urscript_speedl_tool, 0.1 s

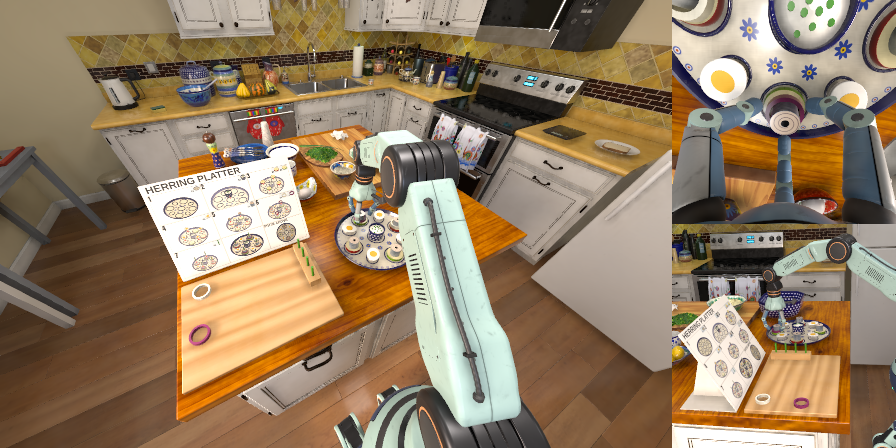R 95 572 648, 0 100 0, -98 0 -20, 56, tips 0 -36 146, 31 18 147, -31 18 147. Base. Camera 616, 0 70 72, 100 0 0

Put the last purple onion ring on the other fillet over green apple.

speedl(in_tool([0.021, 0.030, -0.147, 0.00, 0.00, 0.00]), a=5)
rq_move(153)
set_thumb([0.000, 0.000, 0.000])
set_index([0.000, 0.000, 0.000])
set_middle([0.000, 0.000, 0.000])
set_base([0.000, 0.000, 0.00])
